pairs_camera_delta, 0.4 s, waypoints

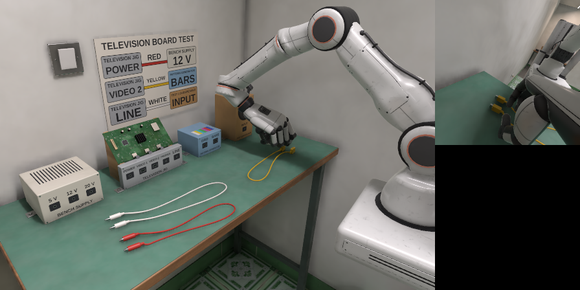R 227 5 1157, 26 82 52, 83 9 -55, 7, tips 24 46 154, 25 88 157, 9 62 105, -14 57 94, -30 55 85. Base. Camera 508, 0 -91 -41

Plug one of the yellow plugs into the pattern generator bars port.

position x=+31 y=+12 z=+19 rotation rx=+0.0 ry=+1.3 rz=+0.5 grip=-1 thumb thumb_x=+0 thumb_y=+0 thumb_z=+0 index index_x=-1 index_y=+0 index_z=+0 middle middle_x=+0 middle_y=+0 middle_z=-1 ring ring_x=+0 ring_y=+0 ring_z=+0 little little_x=+0 little_y=+0 little_z=-1
